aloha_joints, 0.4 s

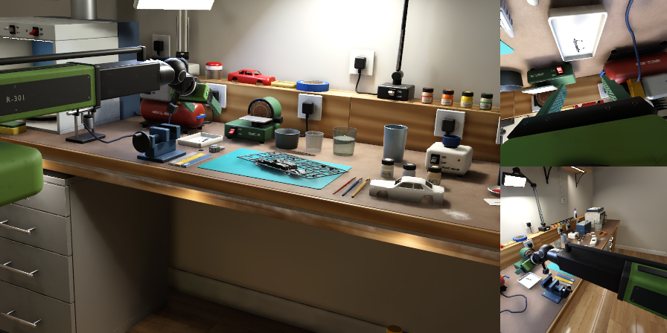R joints -87 206 16 -35 -19, 64 937 108, -11 83 -55, -99 -13 0, 80. Torso joints 549. Camera 1092 -702 470, -45 85 -27, 88 47 3
[-1.512, 0.206, 0.281, -0.608, -0.339, 0.73, 0.549]

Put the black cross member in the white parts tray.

done
